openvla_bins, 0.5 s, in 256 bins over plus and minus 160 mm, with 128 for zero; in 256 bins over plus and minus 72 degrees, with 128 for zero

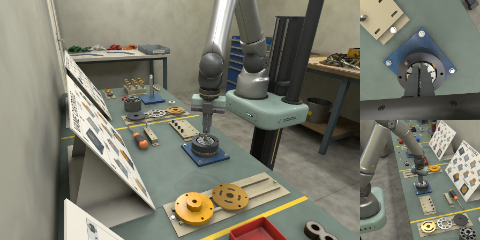R 94 32 797, -2 91 42, 98 9 -16, 2. Base. Camera 447, 2 -91 -42

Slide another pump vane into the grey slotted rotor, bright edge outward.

128 133 131 128 128 128 0 128 128 128
